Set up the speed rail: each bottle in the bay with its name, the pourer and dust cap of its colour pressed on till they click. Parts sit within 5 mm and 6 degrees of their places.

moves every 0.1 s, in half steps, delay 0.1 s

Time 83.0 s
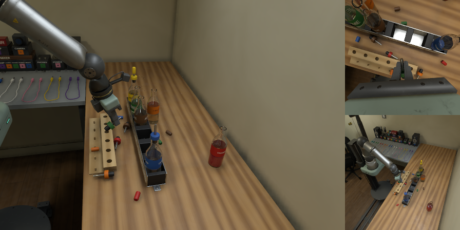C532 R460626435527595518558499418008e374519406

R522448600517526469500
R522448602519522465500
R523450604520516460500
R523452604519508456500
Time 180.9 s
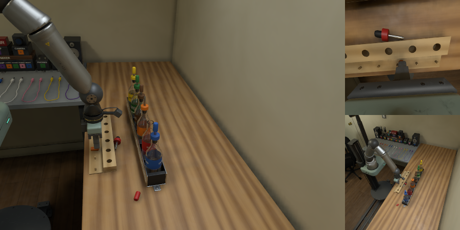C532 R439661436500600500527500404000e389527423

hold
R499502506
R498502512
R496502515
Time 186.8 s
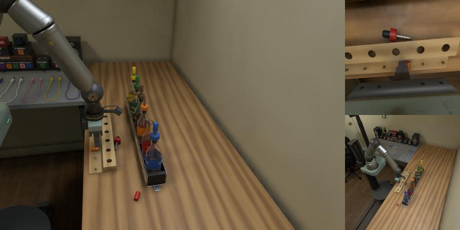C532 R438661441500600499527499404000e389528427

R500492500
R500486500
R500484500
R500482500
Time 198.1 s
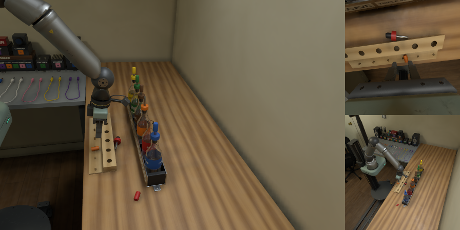C532 R440648440486599496522499402031e387526427

hold
hold
hold
hold
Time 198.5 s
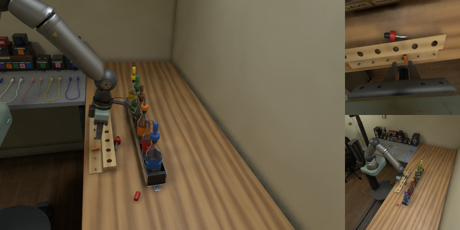C532 R440649440483599496521500402031e388527426

hold
R495492495499500496500
R490484489501498492500
R483480482504494485500
R480480479505494483469
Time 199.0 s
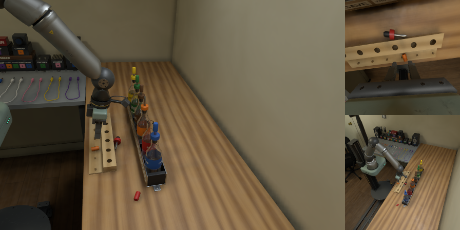C532 R439647439487599496522499402031e385525426

R480486479503494483500
R485498484502496488500
R491506491501498494500
R495508497502498498500
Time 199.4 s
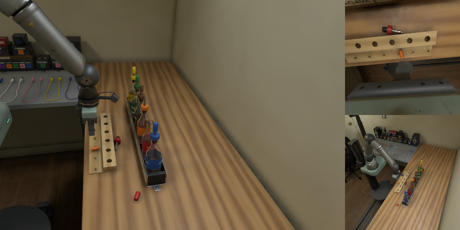C532 R435645435499600499526499403000e377519423

R500506498
hold
hold
hold
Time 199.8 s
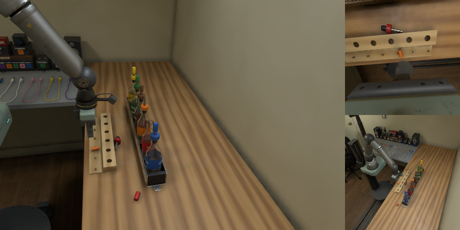C532 R435646434500600500527500404000e377519423

hold
R500514502
R500530502
R500546500
R498554500500500498500
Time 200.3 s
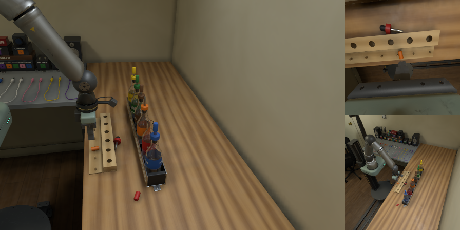C532 R435650434500600500527500404000e379520423

R498548500
R500534500
R500524500
R500518500
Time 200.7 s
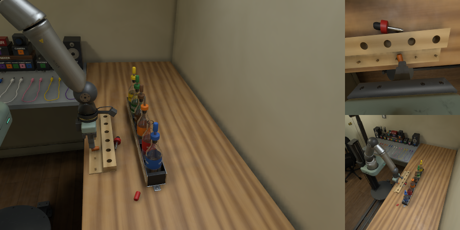C532 R435660434500600500527499404000e386525424

R500510500
hold
R495502507
R492502511
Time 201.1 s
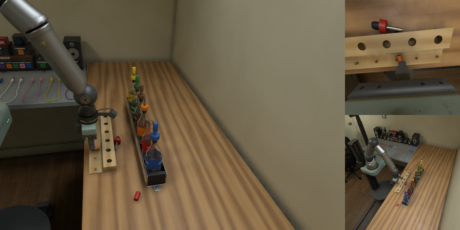C532 R435661434501600500527499404000e387526424

R488504514
R490502512
R486504516
R488502514
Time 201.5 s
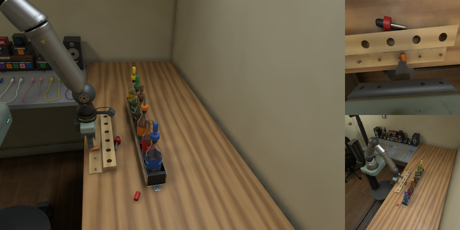C532 R433661437501600499527499404000e386525426

R492504511
hold
R500496500
R500488500
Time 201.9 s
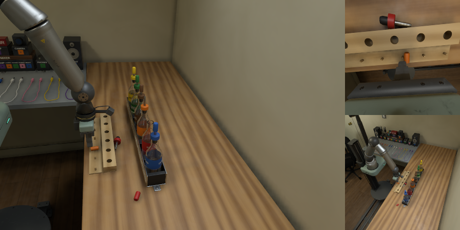C532 R431661439501600499527499404000e386525427

R500482500
R502480500
R504470499501498504500
R508460501499496506500
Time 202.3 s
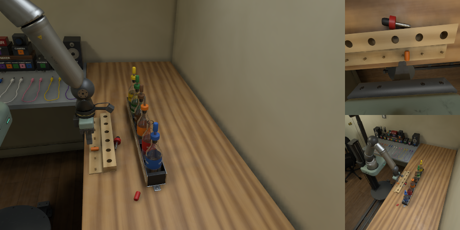C532 R431657439500600500527500404000e384523426

R515458504496492511500
R521462505495488517531
R523476504495488519500
R519492503494488515500
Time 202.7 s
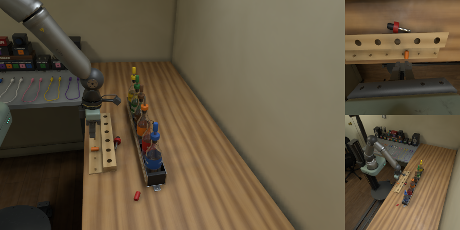C532 R435648439490599496534500406027e382522426

R510504500496492511500
R504508499
R500508500
hold
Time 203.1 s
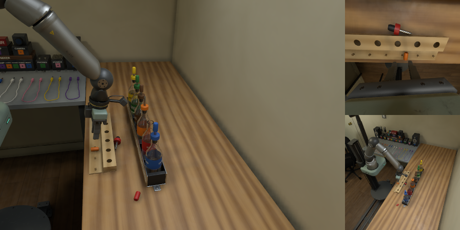C532 R437649440484598493538500408031e386525426

hold
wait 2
R499494496501502494500
R499488494504504487500
R494480489509506478500
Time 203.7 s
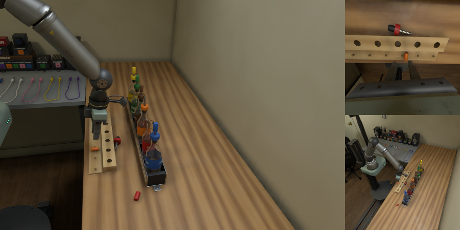C532 R437649439486599494537499407031e386525426

R495476485512508472469
R495478483511510466500
R497486484511510466500
R500496488510508474500
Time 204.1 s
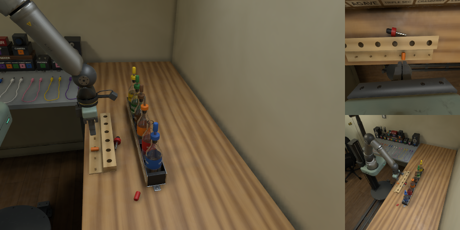C532 R436644436507600501532499405000e374517423

R503506491505506481500
R502510498502504489500
R500510500
hold
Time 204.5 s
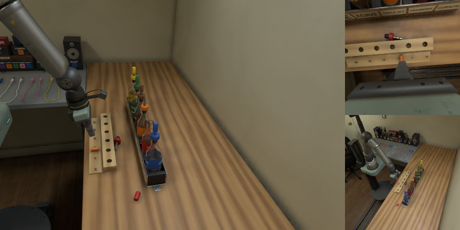C532 R436645435522597506527500404000e370515421

hold
R500500502
hold
hold
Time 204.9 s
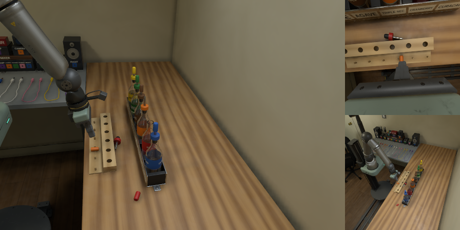C532 R436645434522597506527500404000e371515421

hold
R504514501
R509530503
R513544504
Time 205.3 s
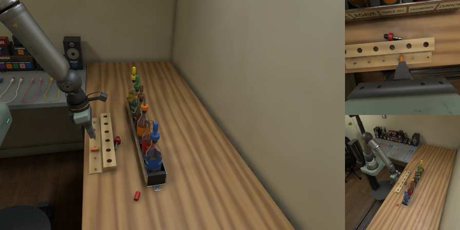C532 R437648435522597506527500404000e372516421

R513552504
R511546502
R506534501
R502524502
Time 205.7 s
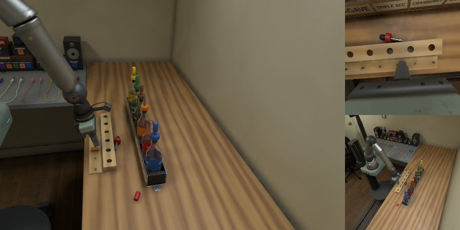C532 R439658435522597506527500404000e382522423

R502518502
R500510500
hold
R497502507
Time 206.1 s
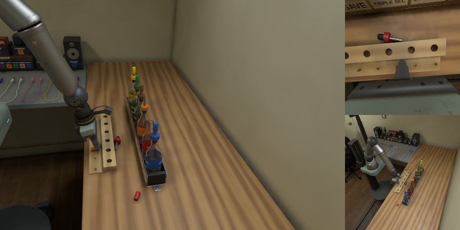C532 R440661436522597506527500404000e385524423

R496502515
R495504519
R495504519
R495504521
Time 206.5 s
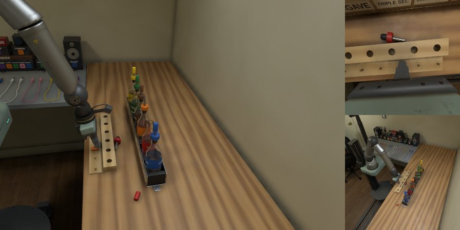C532 R439660438522597505527499404000e384524425

R495504519
R496504513
hold
R500492500
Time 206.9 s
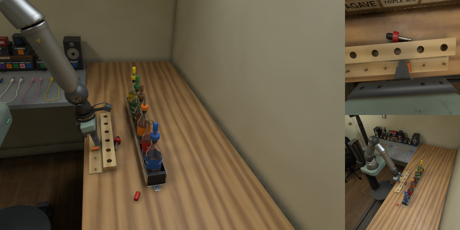C532 R438661441522597506527500404000e384524428

R500486500
R500484500
R498482498
R496474499500500502500
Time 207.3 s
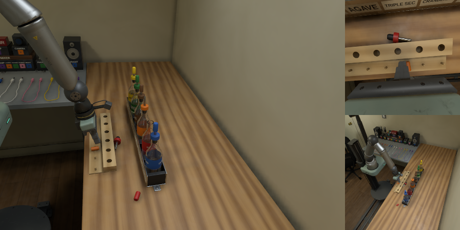C532 R438658441522597506527500404000e382522428

R494464499499500506500
R497458496495502517500
R501458496492504528531
R505470495492504536500
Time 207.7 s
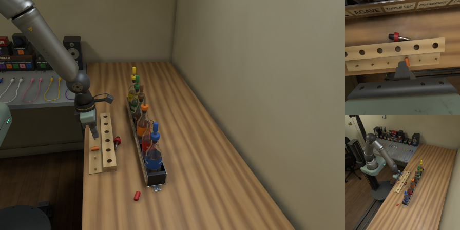C532 R438650441513599503526500403000e378519427

R508484497492504538500
R508498497491504534500
R504508497494504525500e540528500
R500514498496502515500
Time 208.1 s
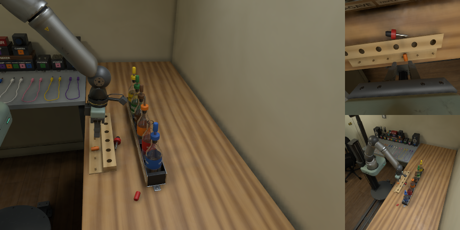C532 R439647440487599497523500403031e384523428

R498512498
R498506500500500500500
hold
hold
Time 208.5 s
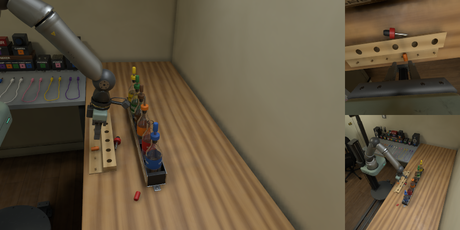C532 R439649440483598496522500402031e387526428

hold
hold
R502508498501498494500
R503518495504496485500
R503526491505494479500
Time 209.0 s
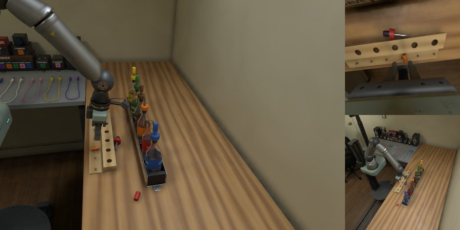C532 R439650439487599497523500403031e387526427

R503534491506494477500
R503538493504496485500
R501538496501498494500
R500536500
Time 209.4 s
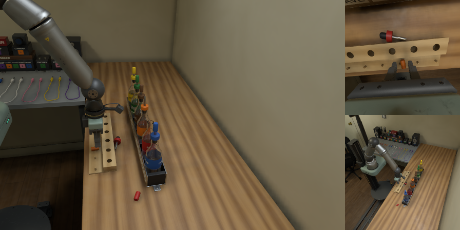C532 R440658438499600500526500404031e387526426

R500532500
R500522500
R500514500
hold
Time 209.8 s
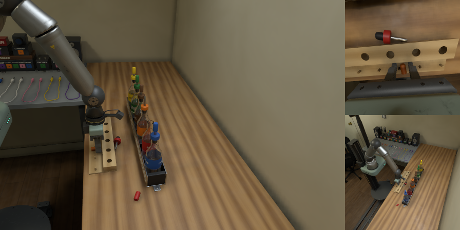C532 R439664438500600500527500404031e391529427

hold
R500500500500500500469
hold
hold
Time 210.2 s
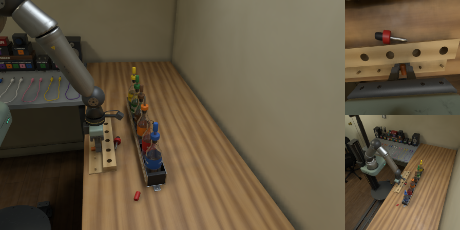C532 R440664438500600500527500404015e392530427

hold
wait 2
R500494500
R500488500
R500474500502500498500
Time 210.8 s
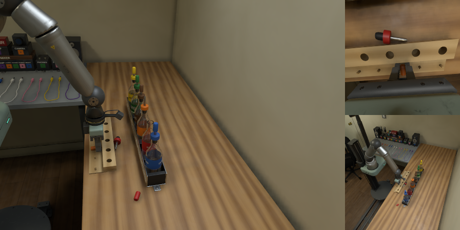C532 R440664438500600500527500404015e392529427

R504458501503502491500
R512438502505504483500
R523422506508504472500
R534412511509506458500
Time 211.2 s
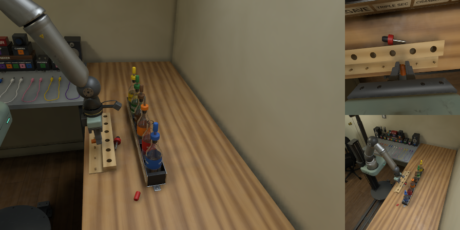C532 R442653438510599503525500403015e384523425

R545408515512508447500
R553406518513508443500
R559406517513508441500
R562406518511506440500
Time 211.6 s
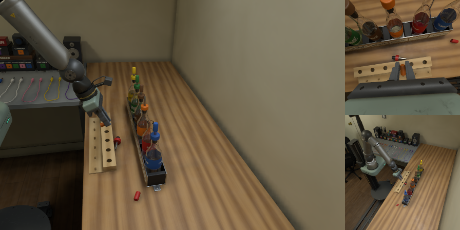C532 R452632442548587510519501402015e367513424

R562406518511504440500
R564408520510502438500
R566410520510500438500
R569416523510498438500
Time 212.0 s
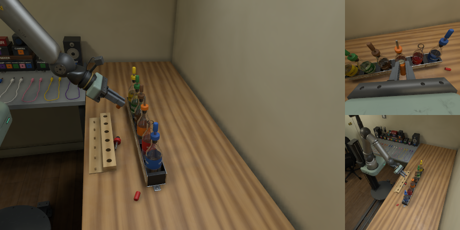C532 R466611446582555514517500401015e359510427

R571424523511498440500
R566446522509500444500
R555472517509500452500
R538498512506500465500e572540519
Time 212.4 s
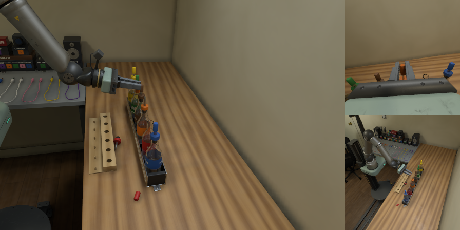C532 R480597451597515518518500402015e368514429

R524516508502500477500
R511518506502500488500
R504516499
hold
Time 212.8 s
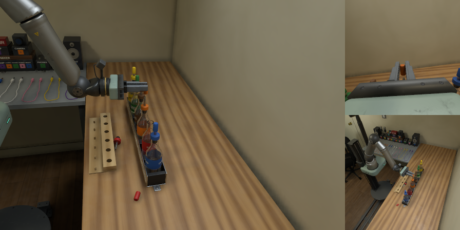C532 R485599452598499518518501402015e381522432

R500504500
hold
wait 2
R500504500
R500508502498500502500
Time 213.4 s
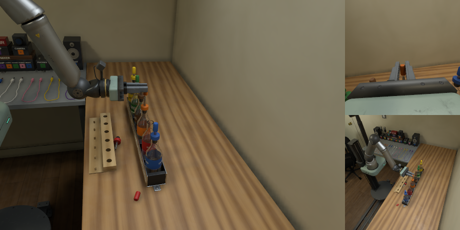C532 R485600452598500518518501402015e382522432

R500514502
R498520500
R500526500
R500528500
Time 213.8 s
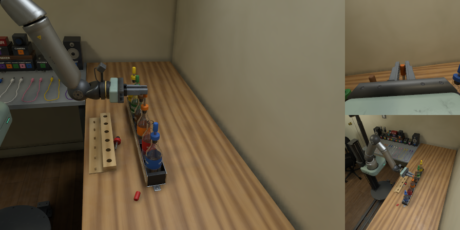C532 R485603452598501518518500402015e384524433

R500524500
R500516500500500500510
R500508500
hold
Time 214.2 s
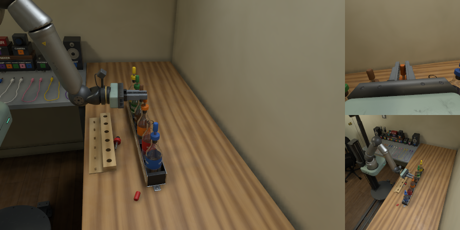C532 R485608452598501518518500402019e387527434

hold
hold
R502492502
R502484502
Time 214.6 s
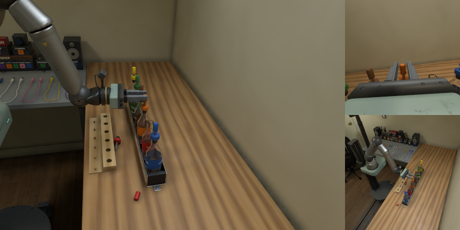C532 R485608452598501518518500402025e388527434

R502480500
R502482500
R502488500
hold
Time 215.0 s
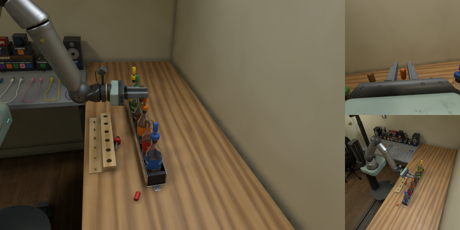C532 R485604453598501518518500402025e385525433

hold
R500500500500500500475
hold
hold
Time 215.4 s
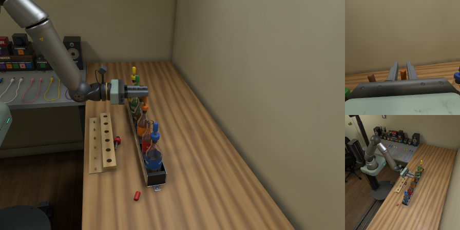C532 R485604453598501518518500402008e385524433

hold
R500502500
R500506500
R500512500
R500518500
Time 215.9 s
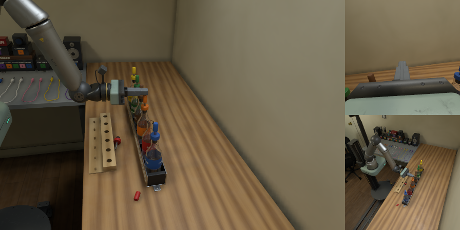C532 R485605453598501518518500402000e385525433

R500524500
R500530500
R500534500
hold
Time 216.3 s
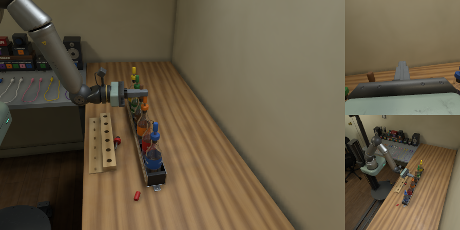C532 R485605453598498518518500402000e387526434

hold
R500524500
R500512500
R500502500
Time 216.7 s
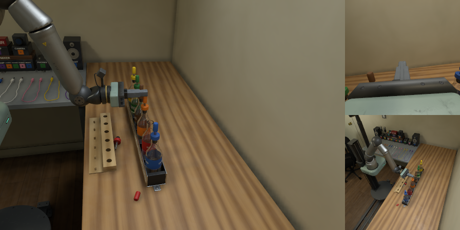C532 R485605453598497518518500402000e388527434

R500492500
R500490500
hold
hold
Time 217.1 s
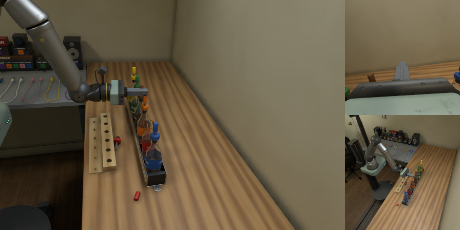C532 R485604453598500518518500402000e385525433

R500500500
hold
R492498499
R481496497499500504500
R467496495496500515500
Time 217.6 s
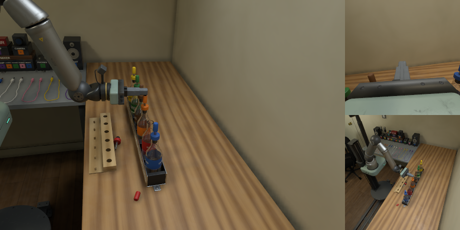C532 R484604453598501518518500402000e384524433

R456498493496500525500
R448508492494502537500
R446520492492502550500
R448532494489502558500
